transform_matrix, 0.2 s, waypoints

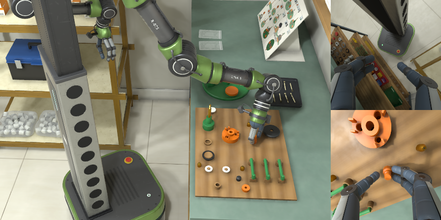R 467 -486 891, 0 0 -100, 82 57 -1, 27, tips 0 -22 146, 12 21 146, -12 22 147. L 118 189 962, -10 -39 -92, -24 90 -36, 50, tips 0 34 145, 12 -33 146, -12 -33 146. Base. Camera -351 -1330 2118, 33 64 -69, 89 -46 -1
right matrix: -0.565 0.825 -0.004 0.467 0.825 0.565 -0.004 -0.486 -0.001 -0.006 -1.000 0.891; gripper: 0.027; thumb: 0.000 -0.022 0.146; index: 0.012 0.021 0.146; middle: -0.012 0.022 0.147
left matrix: -0.966 -0.241 -0.096 0.118 -0.186 0.901 -0.392 0.189 0.181 -0.360 -0.915 0.962; gripper: 0.050; thumb: 0.000 0.034 0.145; index: 0.012 -0.033 0.146; middle: -0.012 -0.033 0.146
base: 0.000 0.000 0.000

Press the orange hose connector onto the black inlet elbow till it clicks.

right matrix: -0.565 0.825 -0.004 0.467 0.825 0.565 -0.004 -0.487 -0.001 -0.006 -1.000 0.891; gripper: 0.018; thumb: 0.000 -0.017 0.146; index: 0.012 0.017 0.146; middle: -0.012 0.016 0.147
left thumb: 0.000 0.034 0.146
